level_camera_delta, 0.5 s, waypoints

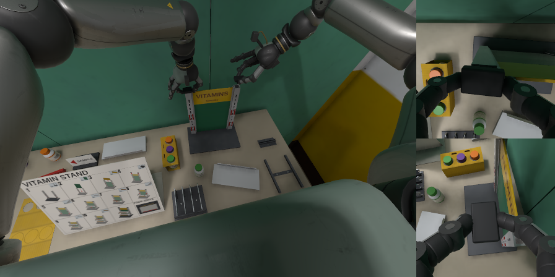R 125 382 523, -69 72 -8, -10 0 99, 18, tips 0 -20 143, 23 89 140, 0 16 146, -23 81 144. L -86 455 534, -4 97 24, 99 0 15, 32, tips 0 23 142, 23 -78 145, 0 -27 147, -23 -78 145. Base. Camera 785, 0 84 54, 100 0 0

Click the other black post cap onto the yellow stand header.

R500499501501500499486t500534481i500501500m500449459r500500500 L498495500500500503486t500465483i500501500m500556463r500501500 B500500500
